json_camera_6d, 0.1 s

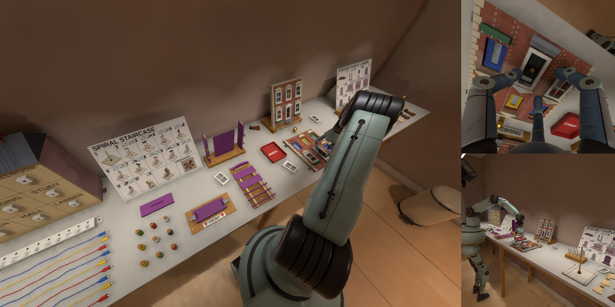R 541 -22 885, 0 63 78, -89 35 -28, 60, tips 0 -38 147, 33 19 147, -34 19 147. Base. Camera 745, 0 -63 -78
{"arm": {"position": [0.541, -0.022, 0.885], "rotation": [0.449, 0.695, -0.562, -0.894, 0.351, -0.279], "gripper": 0.060, "thumb": [0.000, -0.038, 0.147], "index": [0.033, 0.019, 0.147], "middle": [-0.034, 0.019, 0.147]}, "base": [0.000, 0.000, 0.000]}

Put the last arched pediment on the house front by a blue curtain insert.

{"arm": {"position": [0.542, -0.029, 0.877], "rotation": [0.449, 0.694, -0.562, -0.894, 0.351, -0.280], "gripper": 0.031, "thumb": [0.000, -0.028, 0.144], "index": [0.021, 0.012, 0.143], "middle": [-0.022, 0.013, 0.143]}, "base": [0.000, 0.000, 0.000]}
